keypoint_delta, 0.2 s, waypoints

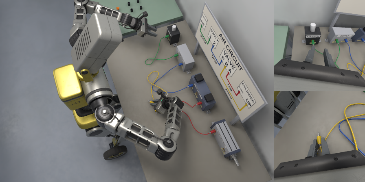R 49 1344 512, -54 78 33, 53 0 85, 14. L 66 1225 934, 80 60 1, 1 0 -100, 30. Base. Camera 1364, -3 91 40, 100 4 0

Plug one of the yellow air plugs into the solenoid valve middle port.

R500500500507500512493500488 B500500500
